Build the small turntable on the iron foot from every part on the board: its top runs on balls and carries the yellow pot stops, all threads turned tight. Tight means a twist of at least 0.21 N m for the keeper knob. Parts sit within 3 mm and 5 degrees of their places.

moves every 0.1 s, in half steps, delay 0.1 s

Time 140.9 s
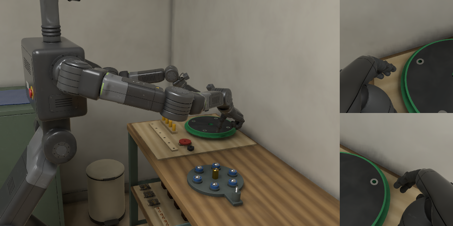C521 R569652609486595529589500545080t515499625i524594625m506594625r490540566l479539559e509595519 L539653664517594470413500451096t515512623i521394624m504394625r487393622l472396602e431616664

hold
R496498499 L493498502
R494498501
hold
L497496500
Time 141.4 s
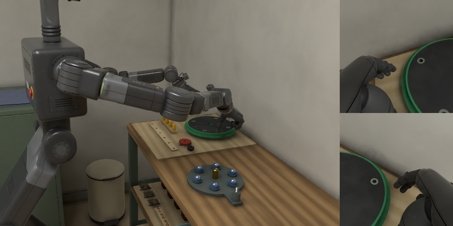C521 R569652609486595529589500545080t515499625i524594625m506594625r490540566l479539559e509595519 L538653665517594470413500450096t515512623i521394624m504394625r487393622l472396602e430616664

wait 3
Li499500500m500510500r500504501
Li497500500m500534493r500524499l501512505
Li495500500m501555471r501557481l505543504
Li495500500m502548457r502559455l507562480
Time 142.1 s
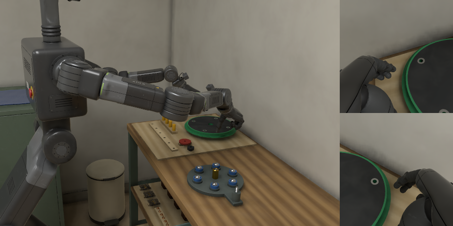C521 R569653609486595529589500545080t515499625i524594625m506594625r490540566l479539559e509595519 L538653665517594470413500451096t515512623i520394624m504408624r487402623l472399604e430616664

Lm502526462r502537451l505549456
Ll503521459
Lm500502493r501501489
Lm500500495l500499492
